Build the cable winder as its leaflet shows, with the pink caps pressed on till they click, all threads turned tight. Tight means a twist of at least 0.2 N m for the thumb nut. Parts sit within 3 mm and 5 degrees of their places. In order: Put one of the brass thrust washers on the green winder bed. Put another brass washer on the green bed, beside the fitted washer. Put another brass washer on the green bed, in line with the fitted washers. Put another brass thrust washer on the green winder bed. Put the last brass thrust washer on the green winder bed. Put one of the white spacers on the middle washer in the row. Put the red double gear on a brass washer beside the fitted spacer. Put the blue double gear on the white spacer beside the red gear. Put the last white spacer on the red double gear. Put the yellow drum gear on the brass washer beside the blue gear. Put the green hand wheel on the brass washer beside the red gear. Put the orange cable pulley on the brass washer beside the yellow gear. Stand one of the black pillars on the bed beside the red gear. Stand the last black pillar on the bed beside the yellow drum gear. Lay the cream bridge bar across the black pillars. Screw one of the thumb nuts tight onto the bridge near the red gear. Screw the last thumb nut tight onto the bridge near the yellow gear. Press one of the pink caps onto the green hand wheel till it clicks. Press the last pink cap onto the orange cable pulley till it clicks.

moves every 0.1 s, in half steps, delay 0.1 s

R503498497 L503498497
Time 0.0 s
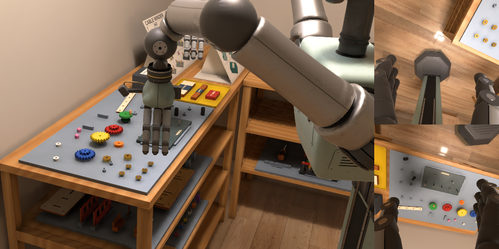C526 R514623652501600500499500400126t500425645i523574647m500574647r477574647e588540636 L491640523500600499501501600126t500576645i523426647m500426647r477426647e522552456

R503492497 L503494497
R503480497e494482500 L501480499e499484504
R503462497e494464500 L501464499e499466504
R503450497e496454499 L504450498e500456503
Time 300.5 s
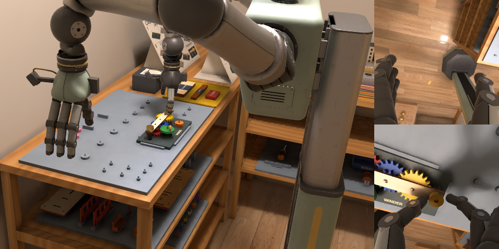C526 R496684668500600500478500597031t500475645i523603629m500524647r477600631e553577701 L448621483499600499522501598126t500576645i523426647m500426647r477426647e505542437

R503500499
R503498499500500500500
R502498501
hold
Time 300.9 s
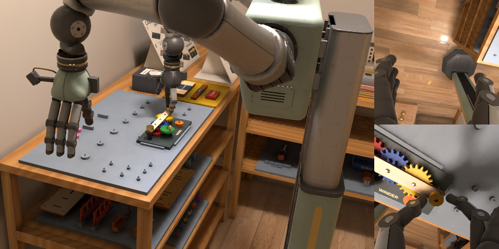C526 R496684668500600500473500596031t500475645i523603629m500524647r477600631e553577701 L448621483500600499522501598126t500576645i523426647m500426647r477426647e505542437

Rt500501500m500498500r500502498
Rt500504500m500495500
R501498498500502500500
Rt500504500m500495500
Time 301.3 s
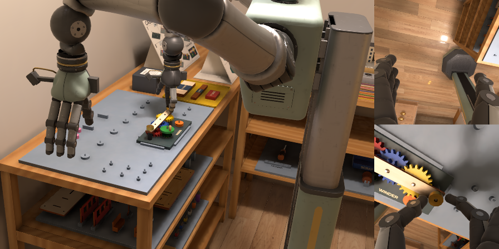C526 R496684668500600500473500596027t500476645i523603629m500521647r477600632e553577701 L448621483500600499522501598126t500576645i523426647m500426647r477426647e505542437

R502498501500504500500t500504500m500495500
R502498501500514500500t500504500m500495500
R503500499500530500500t500502499i500499501m500496498
R503500499500564500500t500503499i500494505m500495498r500499500
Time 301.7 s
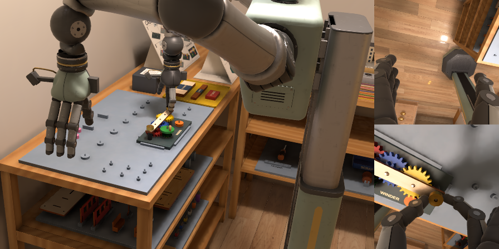C526 R496684668500600500481500598022t500479645i523603629m500518647r477600632e553577701 L448621483500600499522501598126t500576645i523426647m500426647r477426647e505542437

R503498499500596500500t500505499m500493498r500498502
R503498499500612500500i500494505m500493498r500497502e497506498
R502498497500616500500i500494505r500499501
R502498497500614500500i500494505
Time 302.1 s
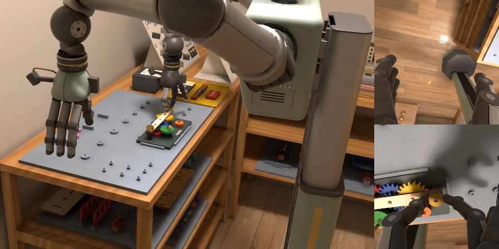C526 R496684668500600500550500587020t500479645i523597634m500517647r477595636e553579701 L448621483500600499522501598126t500576645i523426647m500426647r477426647e505542437

R501498498500616500500e499500502
R501498498500614500500
R501500498500616500500i500500499r500499500
R501498498500616500500
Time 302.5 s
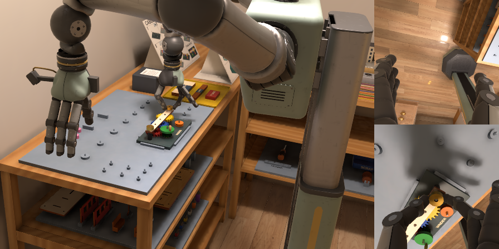C526 R496684668500600500600500507020t500480645i523592638m500517647r477595636e554580701 L448621483500600499522501598126t500576645i523426647m500426647r477426647e505542437

R501498498500614500500i500501499
R501498498500614500500i500497502r500496502e496500500 Le498498503
R500498500500616500500r500495503
R500498500500616500500
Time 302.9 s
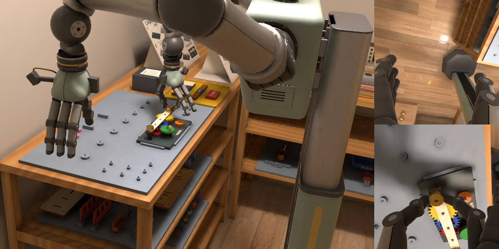C526 R496684668500600500578500437020t500480645i523592638m500517647r477592637e554581701 L448621483500600499522501598126t500576645i523426647m500426647r477426647e505542437

R500498500500614500500
R500498500500616500500e497504501
R500498500500616500500
R500498500500616500500
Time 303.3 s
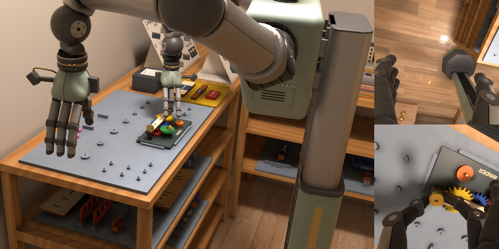C526 R496684668500600500492500400020t500480645i523589639m500518647r477589639e554583701 L448621483500600499522501598126t500576645i523426647m500426647r477426647e505542437

R499498502500616500500e499500502
R499498502499616502500
R502498501500616500500
R502498501500616500500
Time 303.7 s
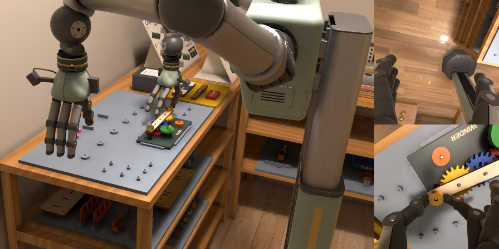C526 R496684668500600500426500433020t500480645i523589639m500517647r477589639e554583701 L448621483500600499522501598126t500576645i523426647m500426647r477426647e505542437

R502498501500616500500e497500501
R502498501500616500500
R502498501500614500500
R503498499500616500500
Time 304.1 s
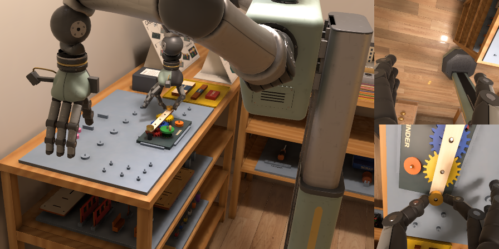C526 R496684668500600500401500512020t500479645i523589639m500517647r477589639e555584701 L448621483500600499522501598126t500576645i523426647m500426647r477426647e505542437

R503498499500610500500e502500501
R503498499500568500500
R503498499500524500500
hold
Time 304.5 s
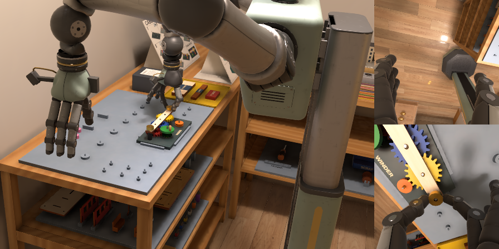C526 R496684668500600500427500568020t500479645i523589639m500517647r477589639e555585701 L448621483500600499522501598126t500576645i523426647m500426647r477426647e505542437

hold
Rt500502499m500497499
R502498501500498500500t500499500m500499500
R502498501500490500500m500501500
R501498498500474500500t500499500
R501500498499438502500t500499500m500501500
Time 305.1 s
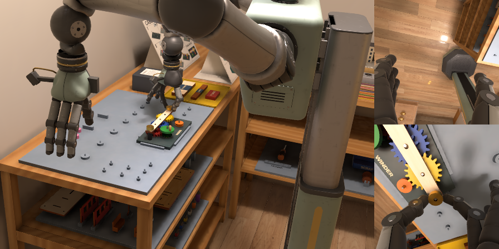C526 R496684668501600500425500566022t500478645i523589639m500518647r477589639e555585701 L448621483500600499522501598126t500576645i523426647m500426647r477426647e505542437

R500500500499404502500t500499500m500502500
R502500501502386501500t500495500i500501499m500505500r500501499e494496499
R501498498502384501500i500507495m500506500r500507495
R501498498500382500500t500497499i500510493m500504499r500509494
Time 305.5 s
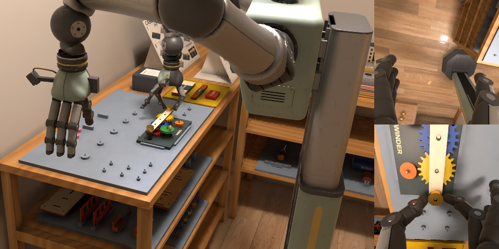C526 R496684668500600500400500499028t500475646i523589639m500521647r477589639e555584701 L448621483500600499522501598126t500576645i523426647m500426647r477426647e505542437

R502500497500382500500t500500499i500510493r500511493e491494499
R502500497500384500500i500507494r500508494
R501498498500384500500i500504496
R503498499500384500500t500501500e495492497
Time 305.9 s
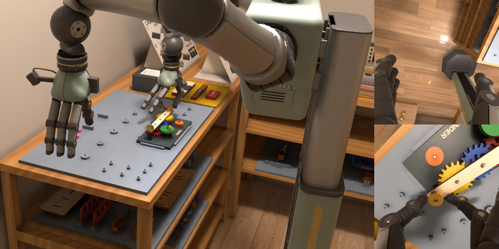C526 R495684668500600500436500423032t500474645i523600631m500524646r477600631e554583701 L448621483500600499522501598126t500576645i523426647m500426647r477426647e505542437

R503498499502384501500i500502498r500502499
R503498499502384501500
R503500499500382500500
R503498499500384500500e497492501
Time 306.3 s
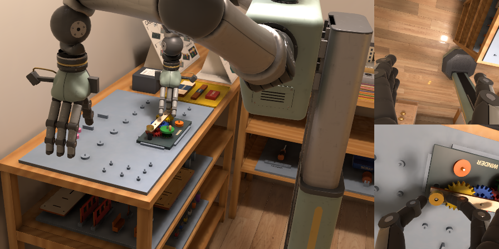C526 R496684668500600500517500402032t500475645i523602629m500524646r477602629e554582701 L448621483500600499522501598126t500576645i523426647m500426647r477426647e505542437

R503498499500382500500i500501500r500501499
R503498499500384500500
R503500499500384500500e496494500
R503498499499384502500
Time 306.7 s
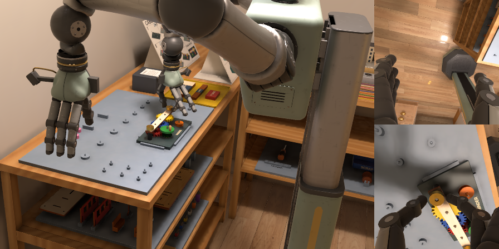C526 R496684668501600500587500450031t500475645i523603629m500524646r477601631e554581701 L448621483500600499522501598126t500576645i523426647m500426647r477426647e505542437

R503498499501384503500
R504500500502384501500e496490500
R503498499500384500500
R500498500500384500500
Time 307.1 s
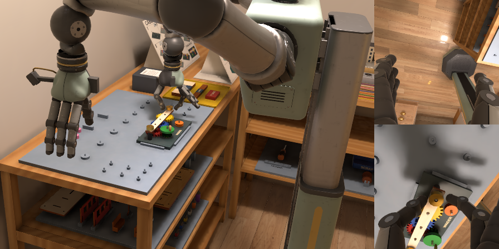C526 R496684668500600500597500524031t500475645i523603629m500524646r477601631e554580701 L448621483500600499522501598126t500576645i523426647m500426647r477426647e505542437

R502500501502382501500
R502498501502386501500e495492497
R502498501500386500500
R502496501500382500500
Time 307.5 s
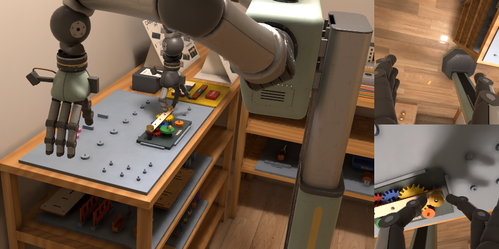C526 R496685668500600501535500594031t500475645i523603629m500524646r477601631e553578701 L448622483500600499522501598126t500576645i523426647m500426647r477426647e505543438

R502496501500390500500e492492498
R503500499500432500500
R501500498500476500500
hold
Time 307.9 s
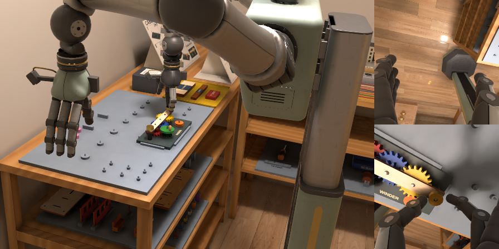C526 R496684668500600500473500596031t500475645i523603629m500524646r477601631e552577700 L448621483500600499522501598126t500576645i523426647m500426647r477426647e505542437

hold
Rt500501500m500499500
Rt500505500m500496500
R503498499500502500500
R503498499500506500500m500496500
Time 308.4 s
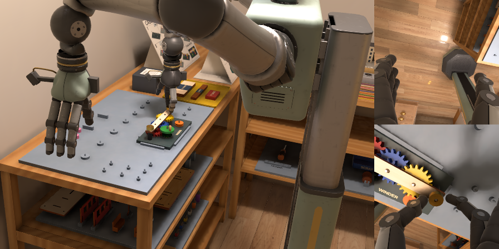C526 R496684668500600500473500596028t500477645i523603629m500522646r477601631e552577700 L448621483500600499522501598126t500576645i523426647m500426647r477426647e505542437

R502498501499514502500t500504500m500496500
R502500501500528500500t500499500m500496500
R503500499500564500500t500499500m500496501
R501498498500598500500m500499501e499500502
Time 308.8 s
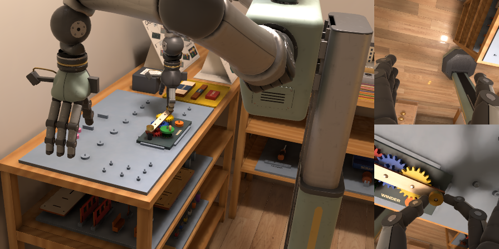C526 R496684668500600500490500599022t500478645i523603629m500518646r477601631e553578701 L448621483500600499522501598126t500576645i523426647m500426647r477426647e505542437

R503498499500612500500t500505499i500499501m500496499r500501499
R501498498500614500500i500496503m500495497r500498502
R504500498500618500500t500506498i500495505m500494497r500496503
R504498498500616500500t500505499i500494505r500496503
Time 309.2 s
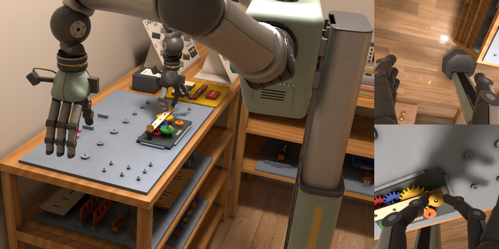C526 R496684668500600500566500575021t500479645i523600631m500518646r477600632e553579701 L448621483500600499522501598126t500576645i523426647m500426647r477426647e505541437

R502498497500616500500i500494505r500497503e497500498
R501498498500616500500i500494504m500494498r500495504
R501498498500616500500i500496503r500495504
R501498498498616499500r500497502
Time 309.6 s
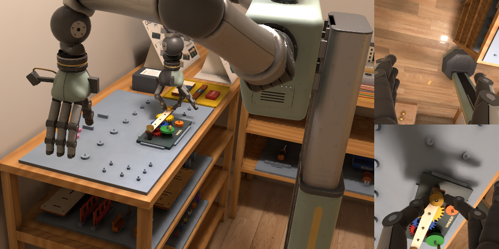C526 R496684668500600500599500487020t500480645i523593637m500518646r477594636e554581701 L448621483500600499522501598126t500576645i523426647m500426647r477426647e505542437

R501498498498616499500i500497502e497504498
R500498500500616500500
R500498500500614500500i500498501r500498501
R500498500500616500500i500498501r500497502e496502500 Le495498504
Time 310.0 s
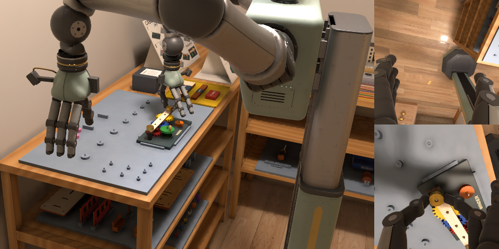C526 R496684668500600500554500416020t500480645i523590639m500518646r477592637e554582701 L448621483500600499522501598126t500576645i523426647m500426647r477426647e505542437

R500498500500616500500
R500498500500616500500
R500498500500616500500
R500498500500616500500e497502501
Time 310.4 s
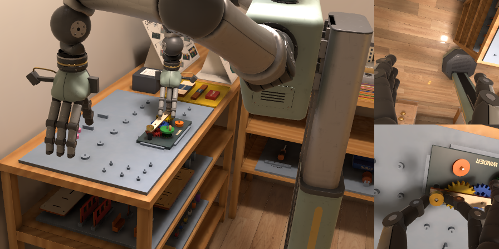C526 R496684668500600500471500404020t500480645i523589639m500518646r477590639e554583701 L448621483500600499522501598126t500576645i523426647m500426647r477426647e505542437

R500498500500616500500
R502498501500616500500
R502498501500614500500e497502501
R502498501500616500500
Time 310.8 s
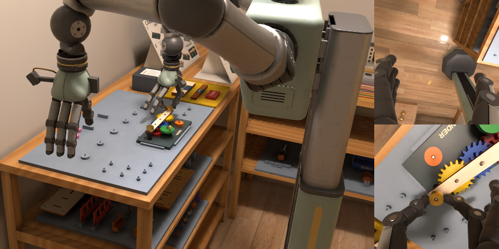C526 R496684668500600500409500459020t500480645i523589639m500518646r477590639e554584701 L448621483500600499522501598126t500576645i523426647m500426647r477426647e505542437

R502498501500618500500
R502498501499614502500
R502498501499614502500e502502501
R503498499500608500500
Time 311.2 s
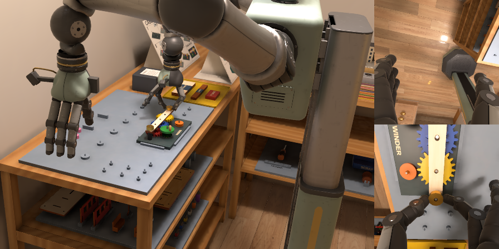C526 R496684668500600500410500544020t500479645i523589639m500517646r477590639e555585701 L448621483500600499522501598126t500576645i523426647m500426647r477426647e505542437

R503498499500568500500
R502498501500524500500
hold
hold
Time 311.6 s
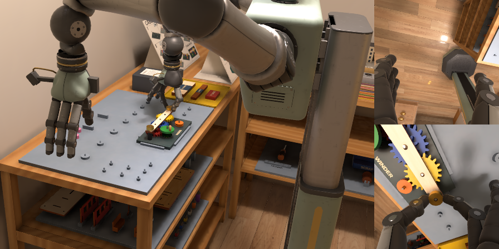C526 R496684668500600500428500569020t500479645i523589639m500517646r477590639e555585701 L448621483500600499522501598126t500576645i523426647m500426647r477426647e505542437

Rt500504499m500496499r500499500
R503498499500496500500t500501500m500499500
R503498499500488500500t500499500m500501500r500501500
R502500501500474500500r500501500
R500500500500438500500t500499500m500501500
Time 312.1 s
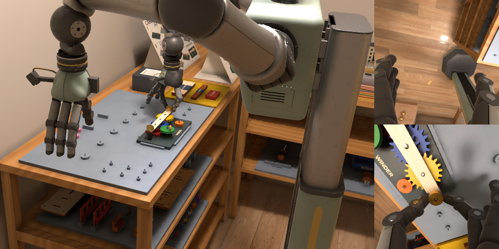C526 R496684668500600500423500564022t500478646i523589639m500518646r477590639e555585701 L448621483500600499522501598126t500576645i523426647m500426647r477426647e505542437

R501500498500404500500t500499500m500501500e489492498
R501500498500388500500t500497500m500503500
R501498498500384500500t500496500m500504500
R501498498500382500500i500502499r500502499
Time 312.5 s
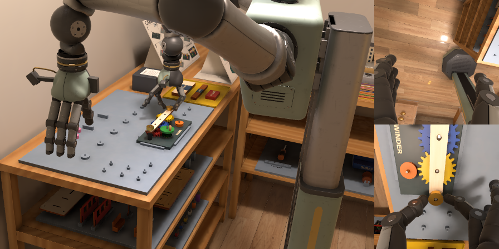C526 R496684668500600500400500498026t500476646i523589639m500520646r477589640e555584701 L448621483500600499522501598126t500576645i523426647m500426647r477426647e505542437

R501498498499384502500t500499499i500507495r500507495e495492501
R501498498499382502500i500510493r500508494
R501498498502382501500i500510493m500501500r500505496
R503500499502382501500i500507494r500504496
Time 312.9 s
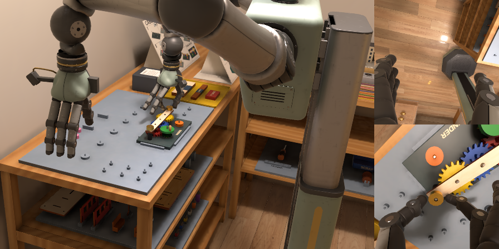C526 R495684668500600500437500423031t500474645i523596634m500523646r477594636e554583701 L448621483500600499522501598126t500576645i523426647m500426647r477426647e505542437

R503500499500382500500i500504496e496492500
R503498499500382500500i500502498r500504496
R502498497502384501500i500502498r500505496
R504498498502382501500
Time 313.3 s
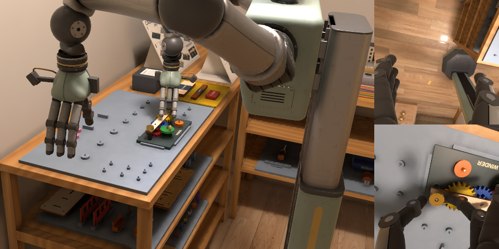C526 R496684668500600500508500400031t500474645i523598633m500523646r477594636e554582701 L448621483500600499522501598126t500576645i523426647m500426647r477426647e505542437

R503498499500384500500e496494500
R502498501500382500500r500504497
R503500499500384500500i500505495r500504497e492490498
R504500500500384500500r500504496
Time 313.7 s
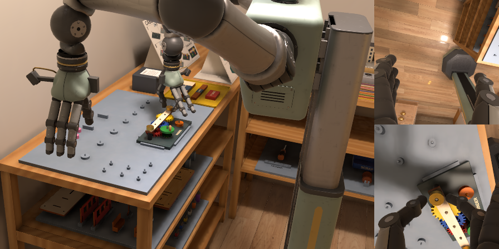C526 R496684668500600500582500443031t500474645i523597634m500523646r477598634e554581701 L448621483500600499522501598126t500576645i523426647m500426647r477426647e505542437

R503498499502382501500r500504497
R503498499500382500500r500504496
R502498501500382500500r500504496e496490500
R502498501499384502500r500502498
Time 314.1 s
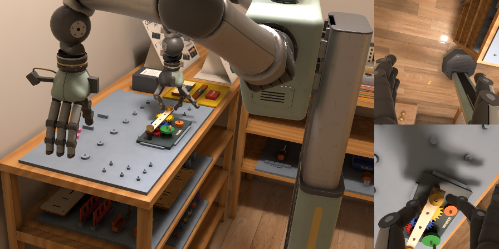C526 R496684668501600500593499537031t500474645i523598633m500523646r477601630e553580701 L448621483500600499522501598126t500576645i523426647m500426647r477426647e505542437

R503498499499384502500
R504498500502382501500
R502498501502382501500e492488498
R500498500500382500500
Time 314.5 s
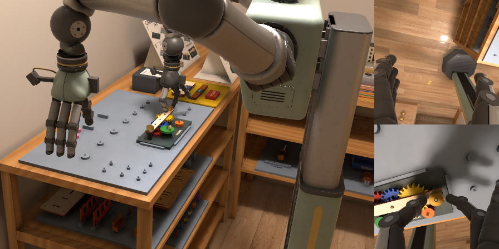C526 R496684668500600500542500591031t500474645i523598633m500523646r477603629e554579701 L448621483500600499522501598126t500576645i523426647m500426647r477426647e505542437

R500498500500392500500
R502500501500430500500
hold
R503498499500496500500
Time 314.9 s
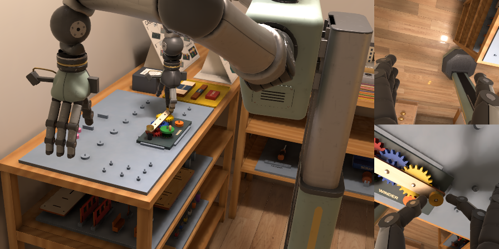C526 R496684668500600500469500595031t500474645i523598633m500523646r477603629e553578701 L448621483500600499522501598126t500576645i523426647m500426647r477426647e505542437

hold
Rt500502500m500499500
Rt500505500m500495500
hold
R503498499500502500500t500505500m500495500
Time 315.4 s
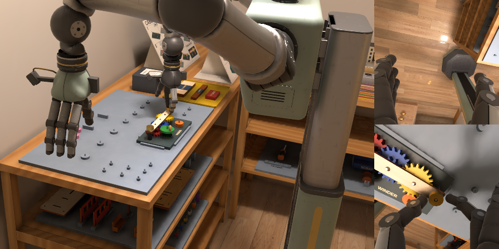C526 R496684668500600500469500595027t500477645i523598633m500521646r477603629e553577701 L448621483500600499522501598126t500576645i523426647m500426647r477426647e505542437

R503498499500506500500t500501500m500499500
R503500499500514500500t500504499i500503497m500494498r500497502
R503500499500528500500t500507497i500501500m500489495r500494505
R503498499500562500500t500509496i500497503m500486494r500494505
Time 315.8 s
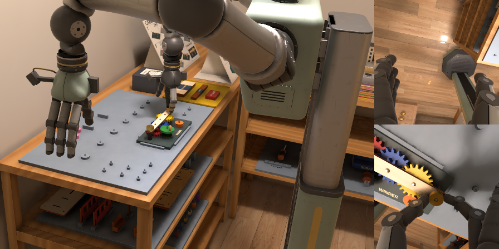C526 R496684668500600500474500597023t500479645i523598633m500519646r477602629e553578701 L448621483500600499522501598126t500576645i523426647m500426647r477426647e505542437

R503498499500594500500i500495504m500487495r500494505e498502499
R504498498500608500500t500509497i500494505m500487496r500494505
R502496497500612500500i500493505r500493505
R501496498500612500500i500496503r500493504e499502502
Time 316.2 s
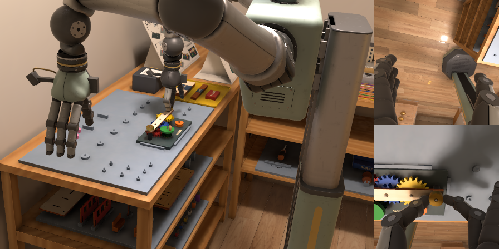C526 R496684668500600500544500590019t500480644i523593637m500517646r477594636e553579701 L448621483500600499522501598126t500576645i523426647m500426647r477426647e505542437

R503498499500612500500i500497502m500486495r500493504
R501498498500612500500i500498501r500493504
R501498498500614500500i500499501r500493504
R501498498500612500500i500498501m500487495r500493504e497502498 Le498500503
